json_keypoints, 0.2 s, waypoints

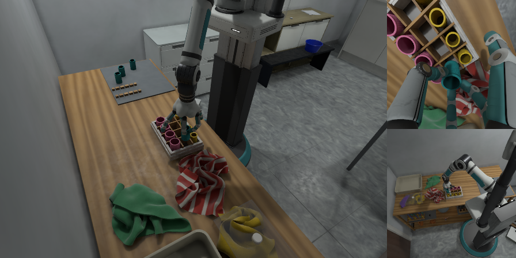R 572 244 132, 0 -1 -100, 28 96 -1, 32, tips 0 -23 146, 89 -29 145, 14 20 146, -14 20 146, -90 -30 145. Base. Camera 1054 738 769, -54 -50 -68, -71 70 5
{"arm": {"points": [571.9, 244.6, 251.9, 564.7, 219.1, 132.1, 579.0, 268.6, 131.8], "thumb": [0.0, -22.8, 145.7], "index": [89.1, -28.9, 145.0], "middle": [13.9, 19.7, 145.6], "ring": [-14.3, 19.9, 146.0], "little": [-90.0, -29.5, 144.8]}, "base": [0.0, 0.0, 0.000]}

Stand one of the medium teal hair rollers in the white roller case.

{"arm": {"points": [572.4, 245.2, 246.5, 567.7, 227.6, 126.5, 577.9, 262.8, 126.5], "thumb": [0.0, -12.5, 141.0], "index": [89.1, -29.0, 144.9], "middle": [8.9, 12.5, 142.1], "ring": [-8.3, 11.1, 141.1], "little": [-89.7, -29.6, 145.0]}, "base": [-0.1, 0.1, 0.000]}
